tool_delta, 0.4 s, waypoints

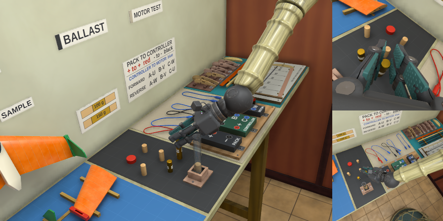R -8 563 823, -83 56 4, 5 0 100, 17. Camera 1518, -4 49 87, 100 8 0

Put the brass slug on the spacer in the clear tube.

R587478423505500497483
